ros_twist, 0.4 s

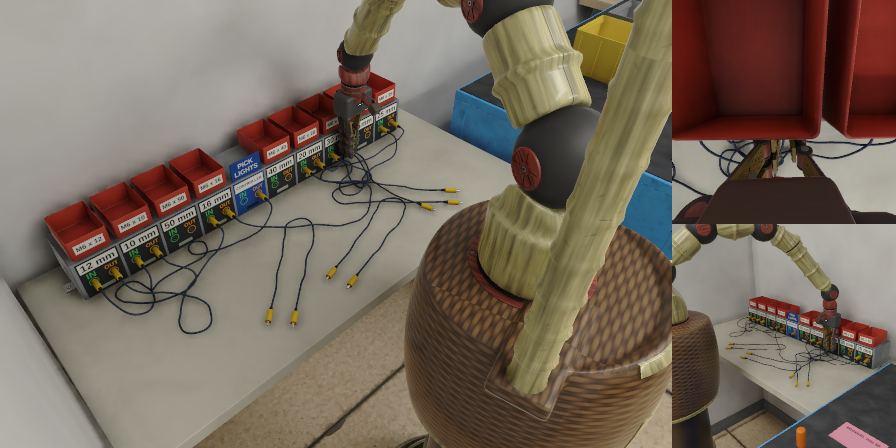R 621 -410 54, 7 -2 -100, -20 -98 1, 11. Base. Camera -44 602 883, 43 -60 -68, -82 -57 -2

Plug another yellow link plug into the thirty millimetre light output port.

twist: {linear: {x: -0.027, y: 0.009, z: -0.013}, angular: {x: 0.05, y: 0.07, z: 0.00}}
gripper: {position: 0.026}
cmd_vel: {linear: {x: 0.001, y: 0.000}, angular: {z: 0.002}}
